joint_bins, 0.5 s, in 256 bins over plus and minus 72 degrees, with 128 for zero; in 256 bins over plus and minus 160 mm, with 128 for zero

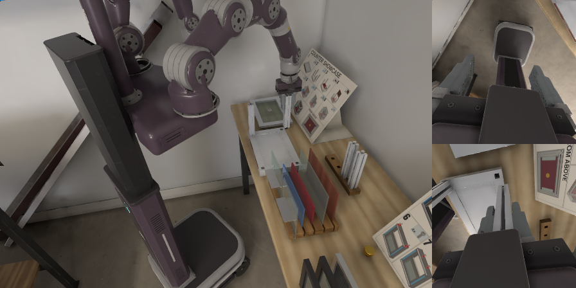R joints -7 61 22 63 -1 34 -48, 538 -132 173, 0 -1 -100, 83 -56 0, 28. L joints -14 8 29 131 -1 12 15, 289 133 323, 0 0 -100, 0 -100 0, 94. Torso joints 859. Base. Camera -268 -742 813, 43 64 -64, 76 -63 -12

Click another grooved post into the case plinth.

123 135 126 122 128 130 133 48 128 128 128 128 128 128 128 255 128 128 128 128
